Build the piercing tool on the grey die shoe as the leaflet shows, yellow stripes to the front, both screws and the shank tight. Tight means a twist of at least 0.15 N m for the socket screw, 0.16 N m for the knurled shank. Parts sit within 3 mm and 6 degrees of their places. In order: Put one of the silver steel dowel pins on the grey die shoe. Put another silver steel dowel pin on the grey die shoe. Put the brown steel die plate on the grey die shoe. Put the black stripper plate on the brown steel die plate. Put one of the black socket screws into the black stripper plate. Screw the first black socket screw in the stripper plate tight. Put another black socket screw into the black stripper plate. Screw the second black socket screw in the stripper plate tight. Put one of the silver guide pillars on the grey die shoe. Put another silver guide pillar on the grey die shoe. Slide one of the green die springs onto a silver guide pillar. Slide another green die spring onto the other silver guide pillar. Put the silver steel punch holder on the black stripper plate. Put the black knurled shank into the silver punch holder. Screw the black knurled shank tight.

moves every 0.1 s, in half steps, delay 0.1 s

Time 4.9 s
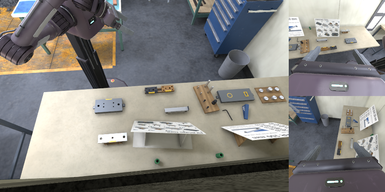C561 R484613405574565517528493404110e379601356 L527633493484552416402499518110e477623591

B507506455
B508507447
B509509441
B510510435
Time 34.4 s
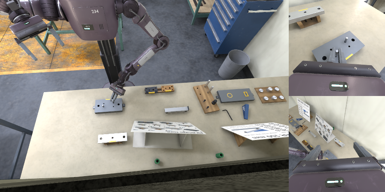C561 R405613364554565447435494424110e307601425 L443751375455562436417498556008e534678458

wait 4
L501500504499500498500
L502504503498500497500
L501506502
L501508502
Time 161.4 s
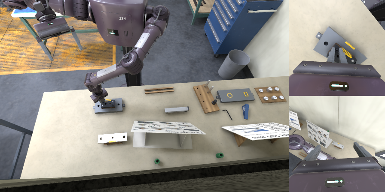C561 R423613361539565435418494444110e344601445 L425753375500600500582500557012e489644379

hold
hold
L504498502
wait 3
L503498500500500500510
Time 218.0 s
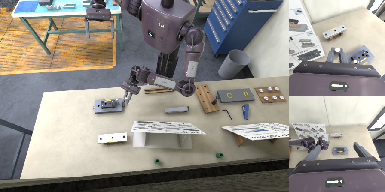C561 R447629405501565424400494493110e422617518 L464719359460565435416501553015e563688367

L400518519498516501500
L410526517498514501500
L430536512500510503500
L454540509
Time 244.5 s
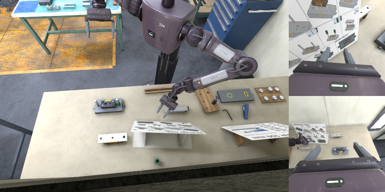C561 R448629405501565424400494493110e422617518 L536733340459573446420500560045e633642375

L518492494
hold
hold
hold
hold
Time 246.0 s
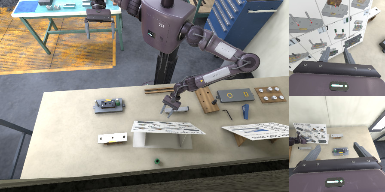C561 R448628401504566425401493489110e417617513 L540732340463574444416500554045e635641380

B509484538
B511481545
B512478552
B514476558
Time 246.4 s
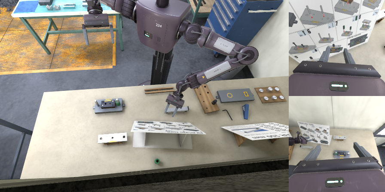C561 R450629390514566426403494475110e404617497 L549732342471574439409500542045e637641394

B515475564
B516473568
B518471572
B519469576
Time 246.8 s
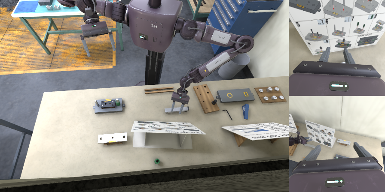C561 R455628374529566430410493456110e388617469 L562732348485574435403500523045e638641417

B519468579
B520468581
B520467582
B520467581
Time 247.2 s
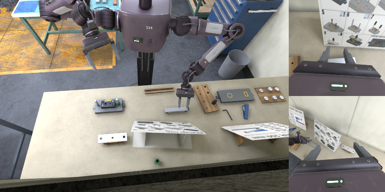C561 R465629357546565440424494435110e377617433 L576732358501574433400500498045e632641443

B520467581
B520468579
B519469578
B518470575
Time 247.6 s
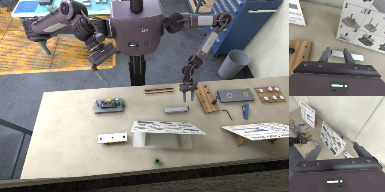C561 R479629343559565453442494419110e376617395 L586732370518574435403500474045e620641467

B518471571
B517473567
B515475562
B513478556
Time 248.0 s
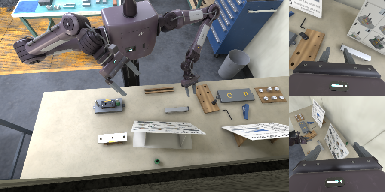C561 R496629332568566468462494408110e382617363 L593732384532574441412500452045e606641485

B511480549
B510482543
B508485536
B506488529
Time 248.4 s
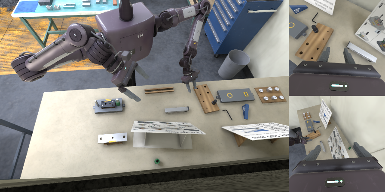C561 R504629329572565476473494404110e389617343 L596732392538574445418500443045e595641494

B505491521
B503495513
hold
L500500503
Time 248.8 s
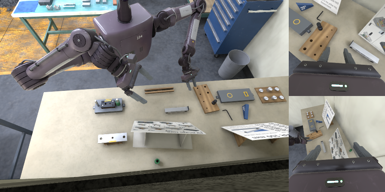C561 R508629328573566479477494403110e392617337 L596732395541574447421500439045e591641497

hold
hold
hold
hold
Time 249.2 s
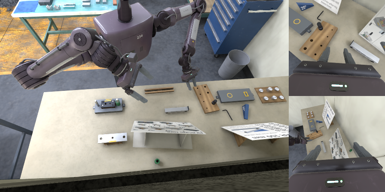C561 R508628329572565479477493403110e392617337 L596732395541574447421500439045e591641497

R492508486500500500460
R484520472499498498460
R474532455500498497460
R466540441
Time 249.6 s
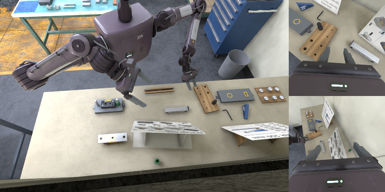C561 R504634321573565479478494403102e388622338 L596732395541574447421500439045e591641497

R457550432501500494500
R452558429500502493460
R442560431499504496466
R436562438499506496500
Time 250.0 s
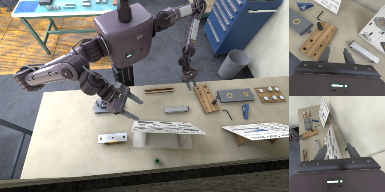C561 R495645307575563479477495403051e379632345 L596732395541574447421500439045e591641497

R432564446500510493500
R430568452500514493500
R435572459498516494500
R440580460498516494500
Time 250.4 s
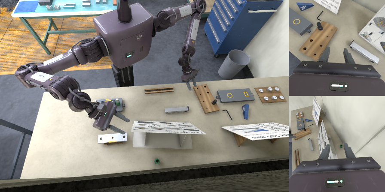C561 R480661295576559471468496406046e369641357 L596732395541574447421500439045e591641497

R453588460498518494500e479524543
R466594461498518494500
R483596463498516494500
R495602466499516496500
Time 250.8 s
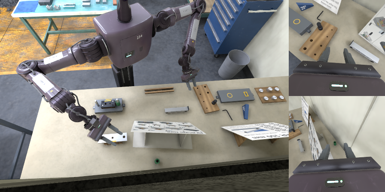C561 R473682286574555461456497410046e365644364 L596732395541574447421500439045e591641497

R508600467499516496500
R516600468499514496500
R523598468499512496500
R529598469499510496500
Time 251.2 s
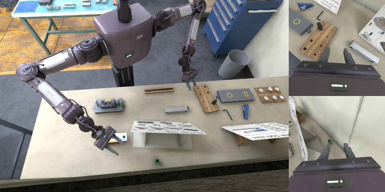C561 R476704278571553453446498416046e370642355 L596732395541574447421500439045e591641497

R536598471499508498500
R540596473499508498500
R545594474499506496500
R551594477500504497500
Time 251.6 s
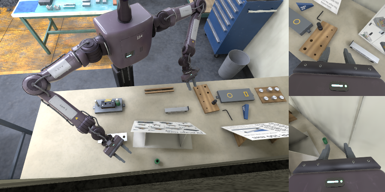C561 R483726271569551449442499419046e383645340 L596732395541574447421500439045e591641497

R556590481e591538438
R562586486502496499500
R570574498502486499500
R576560511503476500500
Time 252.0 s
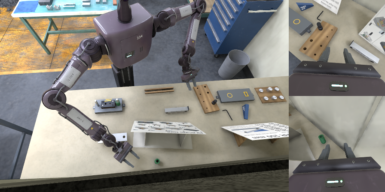C561 R496746268571552453445499416046e402654329 L596732395541574447421500439045e591641497

R581534525502468503500
R580512530504468505500
R567504520502478503500
R549508506
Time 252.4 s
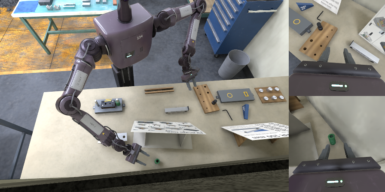C561 R513751272578554470464500407046e415659325 L596732395541574447421500439045e591641497

R533508501
R520504500
R507500500
hold
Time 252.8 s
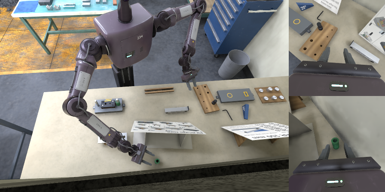C561 R518752272578554470464500407046e419661325 L596732395541574447421500439045e591641497

R498498501
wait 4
R497496502
hold
hold
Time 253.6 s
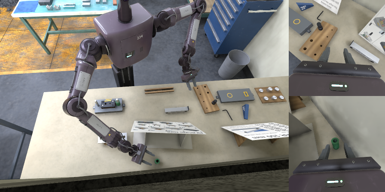C561 R518752272578554470464500407046e419660325 L596732395541574447421500439045e591641497

hold
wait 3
R512506499
R525512497
R535518497
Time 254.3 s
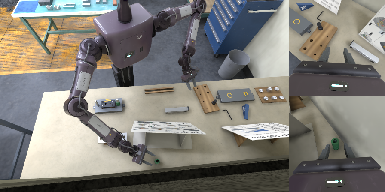C561 R521754271579554470464500407046e422662325 L596732395541574447421500439045e591641497

R536520495
R531514495
R520510497498500501500
R510504500
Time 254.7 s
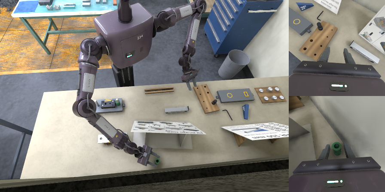C561 R528758270578555470465500406046e430667325 L597732395541574447421500439045e591641497

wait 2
R497498502500500500460
R498498501500500500460
R498498501500500500460
R498498501
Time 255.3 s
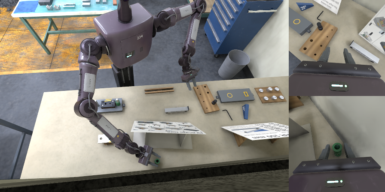C561 R528758270578555470464500407046e430667325 L596732395541574447421500439045e591641497

R498498501500500500460
hold
hold
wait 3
R491482502499498498500
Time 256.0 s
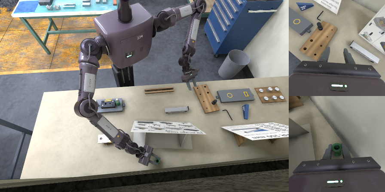C561 R528758270578555470464500407029e431667325 L596732395541574447421500439045e591641497

R481466501500496497500
R457458499498490494500e465470493
R431462501497484492500
R411464501498480491500
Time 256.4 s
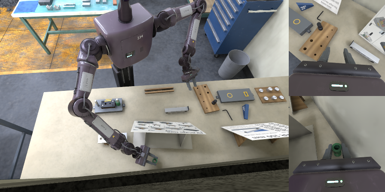C561 R520750270582552475471499404029e422661324 L597732395541574447421500439045e591641497

R399468505498480491500
R395470513498486491500
R396470517e416482525
R399470525500502500500
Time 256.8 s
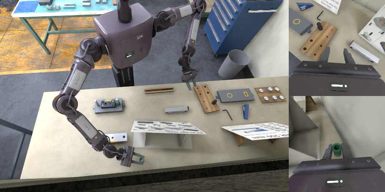C561 R497744272586547483480500402029e404656328 L596732395541574447421500439045e591641497

R405468533501510504500
R420468537502516509500e417466546
R435474536503518510500
R454482529503516508500
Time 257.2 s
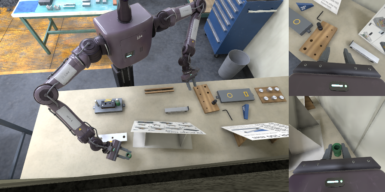C561 R479738279581552474470500405029e385648338 L596732395541574447421500439045e591641497

R473488520502512506500
R487494510
R497496502500502500500
hold
